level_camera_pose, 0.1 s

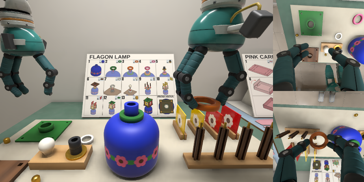R 133 87 237, 0 100 0, -100 0 -10, 45, tips 0 -32 145, 12 31 146, -12 30 146. L -271 99 333, 0 100 0, 100 0 0, 53, tips 0 36 146, 12 -35 146, -12 -35 146. Base. Head 0 17. Camera 282, 0 30 96, 100 0 0
R533522309500600500400500490045t500500500i500500500m500500500 L432525333500600500600500500053t500500500i500500500m500500500 B500500500 E500500

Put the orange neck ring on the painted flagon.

R519519314500600500400500490030t500510497i500490498m500491498 L432525333500600500600500500054
